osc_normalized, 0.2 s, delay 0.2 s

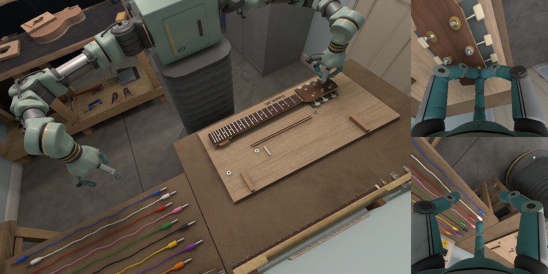R 420 -483 165, 0 0 -100, -36 93 0, 80, tips 0 -48 147, 42 24 147, -42 24 147. L 385 477 61, 0 0 -100, -99 -12 0, 5, tips 0 10 131, 9 -5 131, -10 -5 132. Base. Camera 825 -177 739, -53 9 -84, 41 90 -16

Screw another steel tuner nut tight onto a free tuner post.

[-0.001, 0.002, 0.001, 0.000, 0.000, 0.000, -0.12, 0.000, 0.000, 0.000, 0.000, 0.000, 0.000, 0.000, 0.000, 0.000, 0.008, -0.008, 0.002, -0.006, 0.003, 0.000, 0.97, 0.000, 0.000, 0.000, 0.000, 0.000, 0.000, 0.007, 0.001, -0.003, 0.000, 0.000, 0.000]
